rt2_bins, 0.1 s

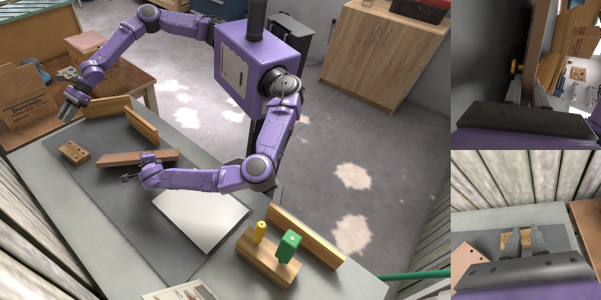R 758 -207 920, 74 35 -57, 42 -91 0, 22. L 533 47 822, -6 -86 -50, -18 -48 86, 22. Base. Camera 614 773 1624, -35 -58 -74, -87 48 4

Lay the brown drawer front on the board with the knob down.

0 128 128 128 128 128 128 195 128 128 128 128 128 128 255 128 128 128
